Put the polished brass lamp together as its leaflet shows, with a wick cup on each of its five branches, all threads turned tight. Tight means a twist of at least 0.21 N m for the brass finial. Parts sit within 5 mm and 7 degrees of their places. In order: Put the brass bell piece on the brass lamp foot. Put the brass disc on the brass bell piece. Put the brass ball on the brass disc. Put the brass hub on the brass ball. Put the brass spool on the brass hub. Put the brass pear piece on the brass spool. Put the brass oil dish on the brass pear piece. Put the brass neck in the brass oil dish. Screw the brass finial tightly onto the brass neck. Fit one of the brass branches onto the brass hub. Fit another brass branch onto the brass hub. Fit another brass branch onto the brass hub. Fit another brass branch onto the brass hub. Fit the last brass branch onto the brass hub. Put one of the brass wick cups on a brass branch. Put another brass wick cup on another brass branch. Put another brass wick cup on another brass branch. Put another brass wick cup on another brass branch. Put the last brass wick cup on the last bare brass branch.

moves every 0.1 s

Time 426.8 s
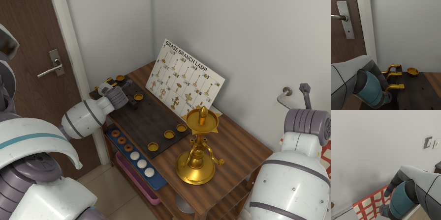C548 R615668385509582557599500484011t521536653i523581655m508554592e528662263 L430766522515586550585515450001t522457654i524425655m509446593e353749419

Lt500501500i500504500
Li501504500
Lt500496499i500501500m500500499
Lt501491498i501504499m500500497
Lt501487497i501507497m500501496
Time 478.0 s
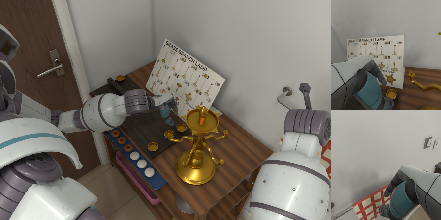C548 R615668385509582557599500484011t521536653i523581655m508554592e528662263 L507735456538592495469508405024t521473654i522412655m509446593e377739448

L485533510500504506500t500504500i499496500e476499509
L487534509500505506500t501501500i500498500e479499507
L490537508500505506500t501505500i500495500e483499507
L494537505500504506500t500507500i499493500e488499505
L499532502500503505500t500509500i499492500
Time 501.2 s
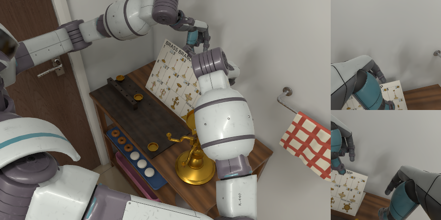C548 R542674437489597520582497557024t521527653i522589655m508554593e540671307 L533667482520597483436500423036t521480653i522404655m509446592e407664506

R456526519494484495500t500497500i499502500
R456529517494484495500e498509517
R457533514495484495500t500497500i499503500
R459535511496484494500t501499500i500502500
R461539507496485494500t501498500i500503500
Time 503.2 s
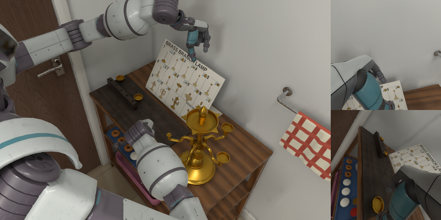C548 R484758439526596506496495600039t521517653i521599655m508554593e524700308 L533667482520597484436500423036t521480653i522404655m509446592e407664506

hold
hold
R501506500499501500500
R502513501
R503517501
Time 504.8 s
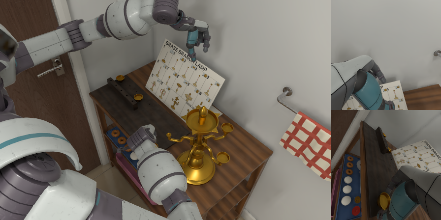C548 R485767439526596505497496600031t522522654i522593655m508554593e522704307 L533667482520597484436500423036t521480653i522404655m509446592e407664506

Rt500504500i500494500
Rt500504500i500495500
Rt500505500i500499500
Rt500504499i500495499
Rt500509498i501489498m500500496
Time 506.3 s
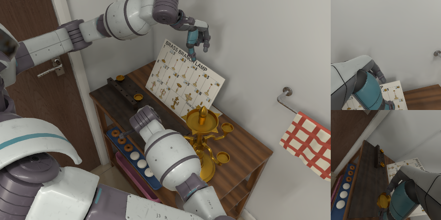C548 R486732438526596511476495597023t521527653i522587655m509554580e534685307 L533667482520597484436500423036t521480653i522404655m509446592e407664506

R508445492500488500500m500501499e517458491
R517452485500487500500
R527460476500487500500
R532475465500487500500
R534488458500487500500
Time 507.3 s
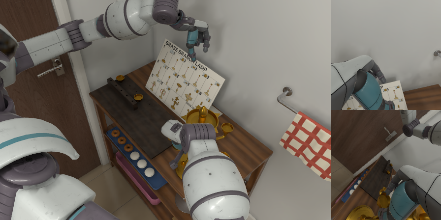C548 R512712400520595523437494577024t521527653i522587655m509555579e530649261 L533667482520597484436500423036t521480653i522404655m509446592e406664506

R517506465500493500500
R511510478499496500500
R506514489499498500500
R503510497
hold
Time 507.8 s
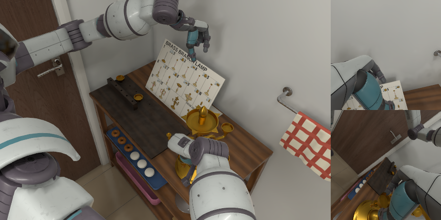C548 R516717392519595524432494573024t521527653i522587655m509555579e525645252 L533667482520597484436500423036t521480653i522404655m509446592e407664506

hold
hold
hold
R500501500497500502500
R499501501495500504500
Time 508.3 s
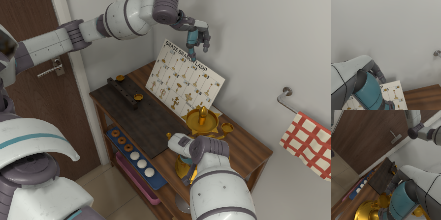C548 R516717392517596522432495574024t521527653i522587655m509555579e526646253 L533667482520597484436500423036t521480653i522404655m509446592e407664506

R500502501
R500502501
R500502500
R499502500
R500504500e501498501
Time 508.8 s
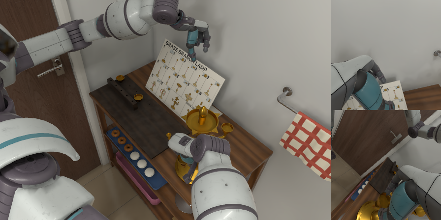C548 R516718392515597520433495574024t521527653i522587655m509555579e527647255 L533667482520597484436500423036t521480653i522404655m509446592e407664506

R500506500
R501505500
R500504500
hold
hold
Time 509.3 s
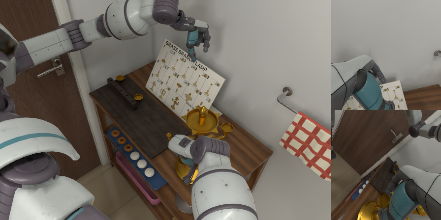C548 R516720393515597520433495574024t521527653i522587655m509555579e527647255 L533667482520597484436500423036t521480653i522404655m509446592e407664506

hold
hold
hold
Le505515493
Le511530484
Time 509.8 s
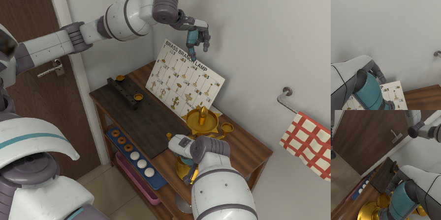C548 R516720393515597520433496574024t521527653i522587655m509555579e527647255 L533667482520597483436500423036t521480653i522404655m509446592e407666505

L501501499e515537479
R500499500 Le516534476
Le516533474
L500499500e517531472
L500500500e518530471
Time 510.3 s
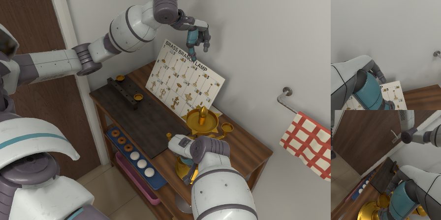C548 R516720392515597520433496574024t521527653i522587655m509555579e527647255 L533667482520596483436500423036t521480653i522404655m509446592e416684492

Le518528469
Le519526467
L500499501e523529460
L500501499500500500500e522526460
Le519519464
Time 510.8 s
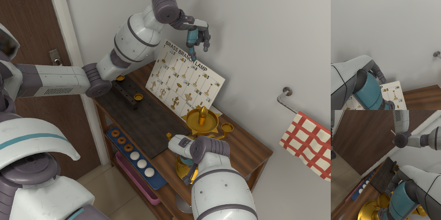C548 R516720392515597520433496574024t521527653i522587655m509555579e527647255 L533667482520596482436499423035t521480653i522404655m509446592e426698474

Le520515463
L500501500501499500500e518513466
Le511507479
hold
hold
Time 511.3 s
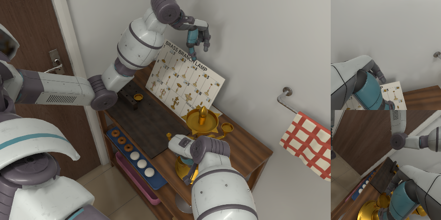C548 R516720392515597520433495574024t521527653i522587655m509555579e527647255 L533667482521596483436500423035t521480653i522404655m509446592e433703461

hold
hold
Rt501510499i501490498 L494506503500498500500e490503509
Rt500503500i500497500 L488514507500495500500e478507519
Rt500499500i500501500 L480526513500492500500e463510529
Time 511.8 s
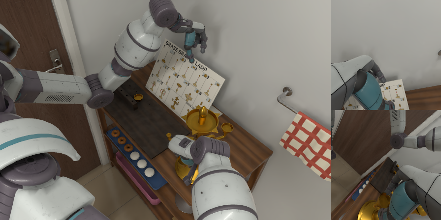C548 R516720392515597520433495574025t521526653i522588655m509555579e527647255 L530671484521597485441500420035t521480653i522404655m509446592e428704465

L474534516500489500500t500501500i500499500e451510535
L471540517500487500500e446509534
Rt500499500i500501500 L470542516500486500500e452515519
Rt500497500i499503500 L471543516500484500500e461522502
Rt500493500i499508500m500499505 L472543515499483500500e467525493
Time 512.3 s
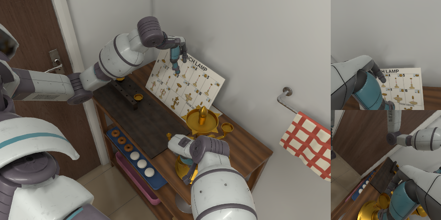C548 R516720393515597520433495574030t521523653i522591655m509555579e527647255 L514693493525596491464501407037t521481653i522403655m509446592e404712477

Rt500494500m500500507 L471542514500483500500
R500499500t501498500i500504500m500500507 L470542515500483501500
R499491499m500500507 L470542515500482501500
R498482497t500502500i500499500m500499506 L470541515501482500500t500501500i500499500
R499476495499502501500t500501500m500500505 L469540514501482501500e472517488
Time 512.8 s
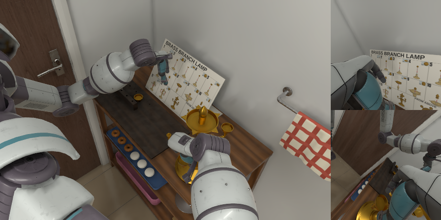C548 R515715392515597520433496574035t521520653i521596655m509554591e526645254 L498715501527596500495501400037t521481653i522402655m509446592e387724470

R503474491499505502500m500500503 L469539514501481501500e474515489
R517476484498509503500 L468538515501481501500e476514488
R529480477496513504500 L467539515500481501500t500501500i500499500e476515486
R536485473495515506500 L467538515500482501500
R538491474496516506500 L467538516501482501500t500501500
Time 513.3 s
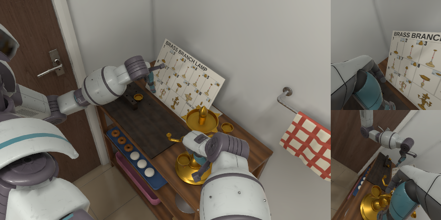C548 R528704381511599511450496587034t521520653i521596655m509554593e521638245 L480735509524597509529502404039t521482653i522401655m509446592e374732463

R540500480496517506500 L467538517501482501500
R541506487496517506500 L467537517501483501500e481509487
R541510493497517507500 L469538516500484501500e482508489
R541512496498517506500 L472535516500486501500e485507489
R540514498498517506500 L478529512500489501500e489505491
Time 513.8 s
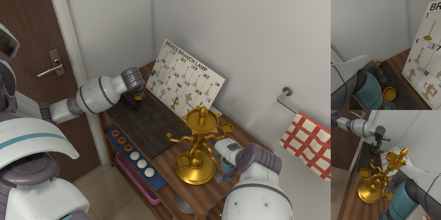C548 R549708375501600504480497598034t521520653i521596655m509554593e519637243 L463755518520597516555502416039t521483653i522401655m509446592e363737455

R539513498498517506500 L486519508501493501500
R538514497498517506500 L493511504501496501500
R539514497499517506500
R539514497500516506500 L501500500500500500500
R539514497500516506500
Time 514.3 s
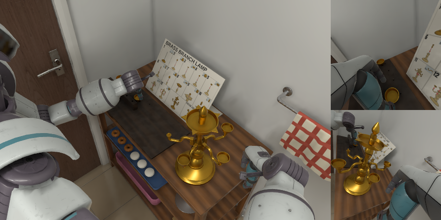C548 R569716374489599503511499599034t521520653i521596655m509554593e523641248 L461759520519597517559503419039t521483653i522401655m509446592e361738454

R540514496501517506500 L500500500
R541513496501517506500e507504510
R543513493501517506500e507503510
R543512493502516506500
R537510493502513504500
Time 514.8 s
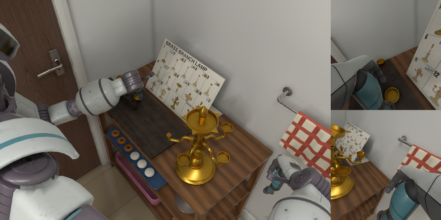C548 R591722371478597510540500592034t521520653i521596655m509554593e527644254 L461759520519597517559503419039t521483653i522401655m509446592e361738454

R528506494501509502500
R515503496500505501500
R505501499500502500500
R500500500
hold
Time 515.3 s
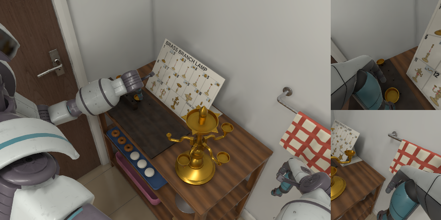C548 R596723370477597512546500589034t521520653i521596655m509554593e528646256 L461758520519597517559503419039t521483653i522401655m509446592e361738454

hold
R500500500
L501503500
L502509501
L503515502
L503518503
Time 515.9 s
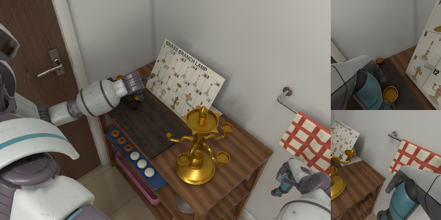C548 R596723370477597512546500589034t521520653i521596655m509554593e528646256 L461762520519597517559503419039t521483653i522401655m509446592e362739453

L502516502t500499500i500501500
L501513501
L501508501
hold
hold
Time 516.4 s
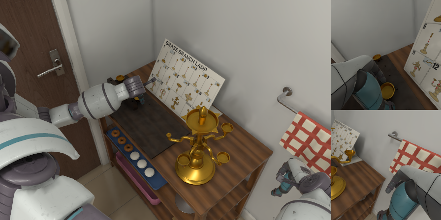C548 R596723370477597512546500589034t521520653i521596655m509554593e528646256 L462768521519597517559503419038t521482653i522402655m509446592e362739451

Lt500498500i500502500
Lt500495500i500505500
Li500505500
Lt500496500i500505500
Lt500496500i501505500
Lt500496500i501505500
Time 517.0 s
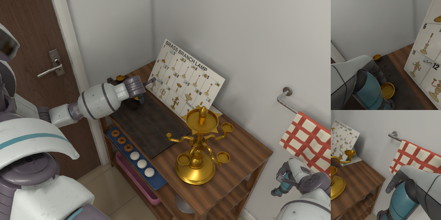C548 R596723370477597512546500589034t521520653i521596655m509554593e528646256 L462768521519597517559503419029t521476653i522409655m509446592e362739451

Lt500496500i500505500
Lt500496500i499500500
Lt500496499i500504499
Lt501491498i502510498m500500496
L500499500t501487497i502515497
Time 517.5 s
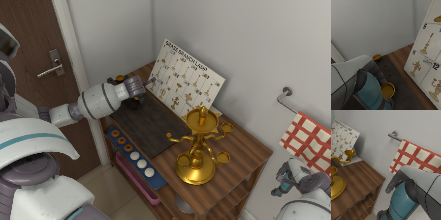C548 R596723370477597512546500589034t521520653i521596655m509554593e528646256 L462768521519597517559503419025t521473653i522412654m509446591e362739451

L500494500m500500496
L501487499t501487497i502514497m500500496e502497505
L506484494500503500500t501487498m500500496e503496506
L513483487500506500500m500500496e505497504
L522481478500511500500e508499503
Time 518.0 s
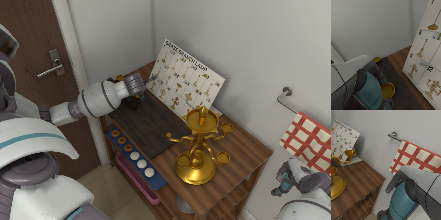C548 R596723370477597512546500589034t521520653i521596655m509554593e528645256 L465762518520597517555503417024t522473653i523413654m509445584e363738453

L530478471500515500500m500500496e510498503
L534478467500517500500e511498503
L535478467499518499500m500500497e512497504
L533481469499519499500m500499498e511497505
L533482470499520499500e511496505
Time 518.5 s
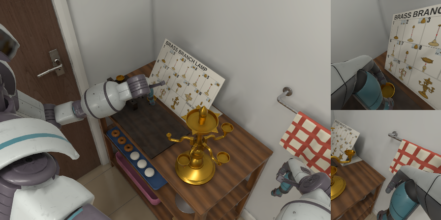C548 R596724370477597512546500589034t521520653i521596655m509554593e528646256 L482751501524597510527503404024t522473653i523413654m509445580e369737455

L532481471499519499500e512495506
L531480472499519499500
L529479472499519499500
L527479472499519499500
L526477472499519499500e514493509
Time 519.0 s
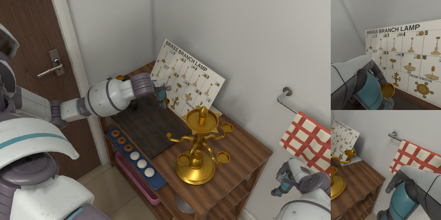C548 R596724370477597512546500589034t521520653i521596655m509554593e528645256 L499740486526597500492502400024t522473653i523413654m509444579e377734458

L526476471499520499500e516492510
L527476471499520499500e518491508
L527477471499519499500e520491507
L527475470499519499500e522490506
L528476469498519500500e525490505
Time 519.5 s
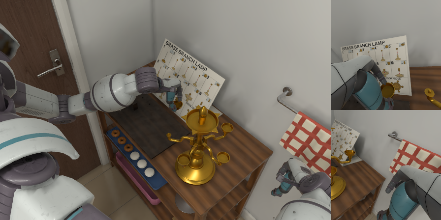C548 R596724370477597512546500589034t521520653i521596655m509554593e528646256 L513728470525596491458502409024t522473653i523413654m509444579e387729463

L530474467498519500500e528488504
L529475468498518499500e529487502
L526479471499516499500e526489500
L522484476499512499500e522491500
L515494484499508500500e513493503
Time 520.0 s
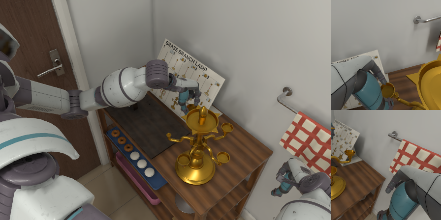C548 R596724370477597512546500589034t521520653i521596655m509554593e528646256 L527716454520596482433500425024t522473653i523413654m509444579e401723464

L508501492499504500500e503494506
L503504497e498497505
hold
hold
hold
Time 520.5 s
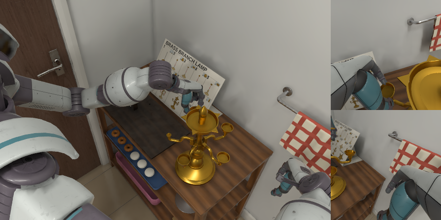C548 R596724370477597512546500589034t521520653i521596655m509554593e528646256 L530717452520596481431500428024t522473653i523413654m509444579e403721466

hold
hold
L500501500
L501502500502500499500
L501503500
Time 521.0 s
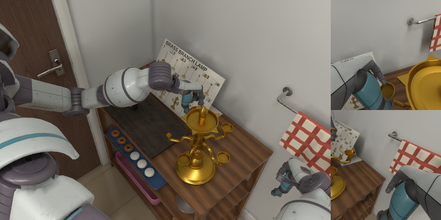C548 R596723370477597512546500589034t521520653i521596655m509554593e528645256 L530717452520596482431501428024t522473653i523413654m509444579e402722465

L501503500502500500500
L500503500
L500503499
L500503499
L500504500
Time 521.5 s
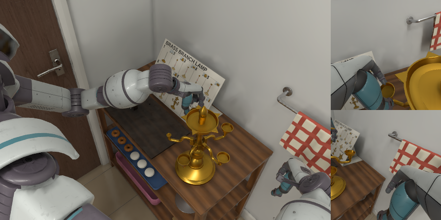C548 R596723370477597512546500589034t521520653i521596655m509554593e528645256 L530719452520597483431502428024t522473653i523413654m509444579e402722465

L500505500
L500505500
hold
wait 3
L500501500t500490498i501510498
Lt500497500i500503500
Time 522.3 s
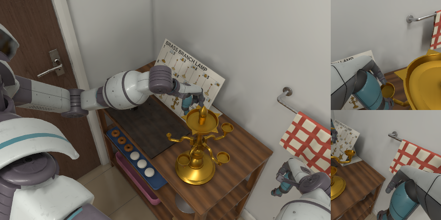C548 R596723370477597512546500589034t521520653i521596655m509554593e528645256 L530721452520597483431502428024t521473653i523413654m509444579e401723465

Lt500501500i500499500
hold
Lt500501500
Li500499500
Lt501503500i500497500
Lt500507500i499493500m500501504
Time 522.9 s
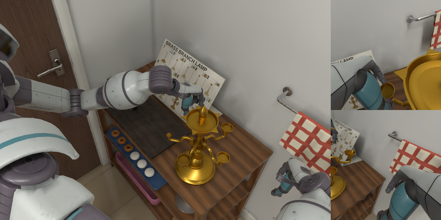C548 R596723370477597512546500589034t521520653i521596655m509554593e528645256 L530721452520597483431502428028t521476653i522409654m509444579e401723465

Lt500506500m500501508
Lt500503500m500502509
Lm500500507
Lm500500505
L499498500m500499504
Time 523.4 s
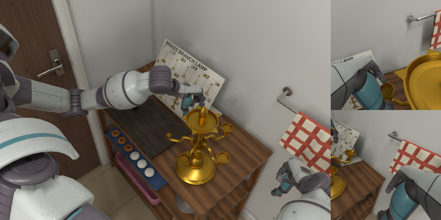C548 R596723370477597512546500589034t521520653i521596655m509554593e528645256 L530721452520597483431502428036t521481653i521404654m509446590e401723465

L498491501
L496484503
L493485508500497500500
L488492514500494500500i500499500
L481505522500488500500
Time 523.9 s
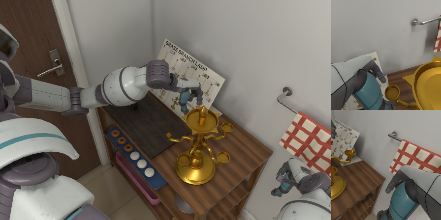C548 R596724370477597512546500589034t521520653i521596655m509554593e528645256 L527715455521596484434502425036t522481653i521404654m509445593e401722466

L477516529500484500500e478509502
L475522531500482501500e476510500
L477521531500481500500e479510498
L478520530500480500500e482509496
L479520530500481501500t500501500
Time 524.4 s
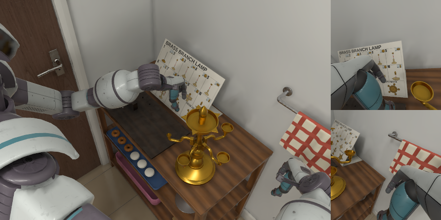C548 R596724370477597512546500589034t521520653i521596655m509554593e528646256 L514725471525596491462502408037t522481653i521403654m509445593e389727465

L480518530501481501500
L479519530501481501500
L479518530501480501500
L480516530501480500500e492504496
L480516529501481500500e493503497
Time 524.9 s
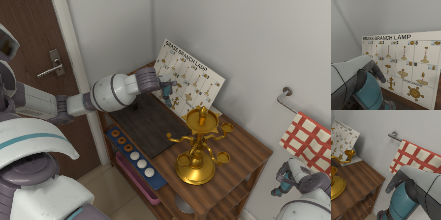C548 R596723370477597512546500589034t521520653i521596655m509554593e528646256 L503734487527596501496502400037t522482653i521403654m509445593e383731462

L480516530501481501500e495503497
L480516529500481501500e497503496
L480514530501481501500i500499500
L479514530501481501500
L479514530500481501500
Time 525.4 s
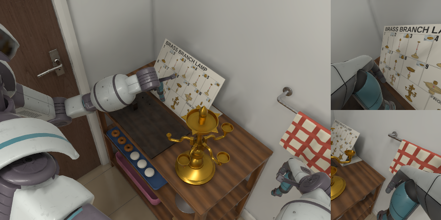C548 R596723370477597512546500589034t521520653i521596655m509554593e528645256 L492742503524596510530502405038t522482653i521402654m509445593e380733460

L478514530500480501500e501501498
L478513531501480501500t500501500e501500500
L477513532501481501500e501500500
L476513531500481500500e502500500
L475511532500481500500e502499501
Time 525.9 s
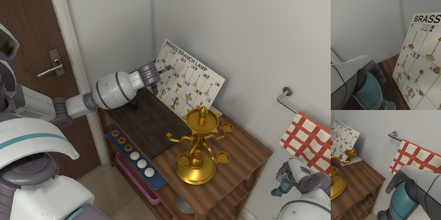C548 R596723370477597512546500589034t521520653i521596655m509554593e528646256 L479749520519597518562502421038t522482653i521402654m509445593e381733459

L474511532500481501500i500499500e503498502
L472510533501481501500
L470510533501481501500e505500497
L468509533500481501500e510503491
L465508533500481501500e513503489
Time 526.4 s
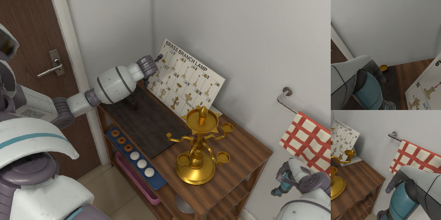C548 R596723370477597512546500589034t521520653i521596655m509554593e528645256 L463754538512597523585502447039t522483653i521401654m509445593e383733458

L462508534501481501500e511503491
L459506534501482501500e509501494
L457505530501483501500e507500496
L459503526501484501500e504499498
L467504518501488501500e502500499
